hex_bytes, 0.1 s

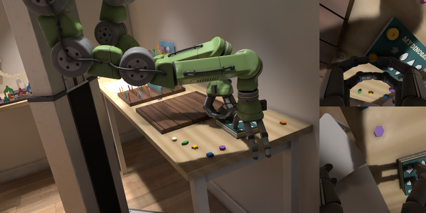R 218 454 817, 1 100 5, -5 -5 100, 126, tips 19 -94 133, 18 95 133, -18 94 133, -18 -94 134. L 160 439 998, -8 99 -11, 78 0 -62, 14, tips 19 14 130, 18 -15 131, -18 -6 127, -18 7 127. Base. Camera 454, -5 34 94, 99 16 0

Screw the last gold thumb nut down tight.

8008008008008008000008008008008008008008008008008008008008087F68007F080B81FFFF800800800800800800800800800800800800800800800
